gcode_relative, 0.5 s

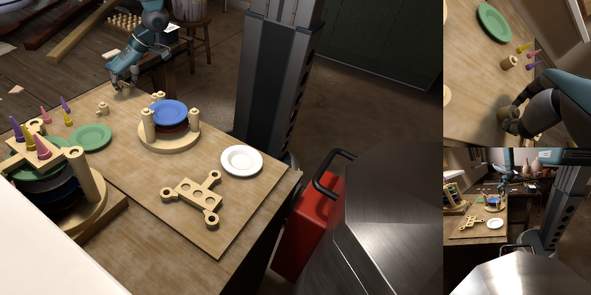R 430 -259 765, -7 -21 -97, 95 -32 0, 14, tips 15 26 125, 15 67 125, 6 44 71. Camera 912 448 1294, -60 -40 -70, -60 80 5

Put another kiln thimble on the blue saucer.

G91 G1 X0.0 Y0.0 Z0.0 A2.0 B-0.6 C-2.9 S19.8
M100 (thumb) 0.0 -2.2 0.1
M100 (index) 0.0 2.4 0.1
M100 (middle) 0.1 0.0 1.0
